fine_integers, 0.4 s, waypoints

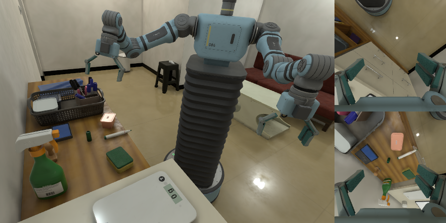R 434 -467 1073, 34 -8 -94, -20 97 -15, 120. L 552 212 1015, 0 0 -100, 0 100 0, 120. Camera 1075 -71 1349, -85 -15 -51, -22 97 8
43387,-46710,107267,-3196,27807,-1690,11993,55179,21201,101548,1,31415,2,12000

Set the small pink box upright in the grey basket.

43492,-46731,96935,-3198,27807,-1690,11999,55228,21180,91298,0,31417,4,12000
